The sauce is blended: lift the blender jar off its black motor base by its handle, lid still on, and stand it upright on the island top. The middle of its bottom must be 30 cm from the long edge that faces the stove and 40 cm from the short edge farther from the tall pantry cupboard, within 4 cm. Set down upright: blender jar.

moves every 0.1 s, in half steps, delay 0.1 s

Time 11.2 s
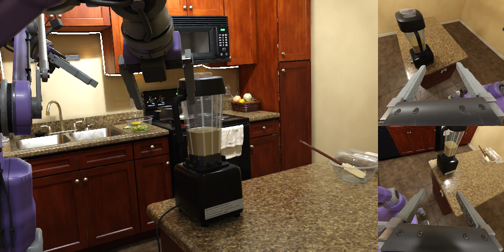C509 R488517404504566575600496498080e401521336 L435509487580560498508486401080e418514403

hold
L513496507500498500500
L532492518501494502500
L555490530504490505500
L575492542503484507500
L586500549505478509500
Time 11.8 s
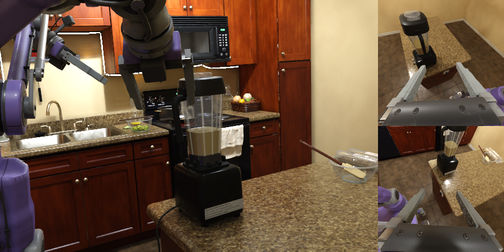C509 R488517404504566575600496498080e401521336 L446508493578563504515488402080e413514403

L589510554508474509500
L588524552508470509500
L584538550508470509500
L576552547508472509500
L568564543506476508500
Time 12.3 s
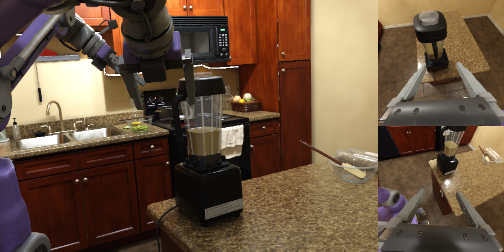C509 R488517404504566575600496498080e401521336 L467514506569569524537495407080e405513402

L555562533505480506500
L539554523505486503500
L521536514504492502500
hold
hold
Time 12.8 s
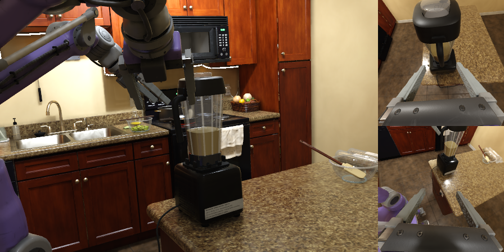C509 R488517404504566575600496498080e401521336 L478527512562571535549500413080e398513402

L503502500500500500462
L516514507
L532526518
L548538528
L559546535
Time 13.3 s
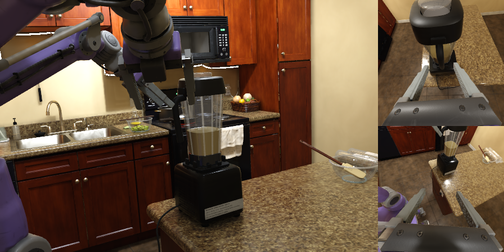C509 R488517404504566575600496498080e401521336 L482531515562570535549500413057e398512404

L556544532
L546536525
L531524516
L519514511500500500460
L509508505500500500460
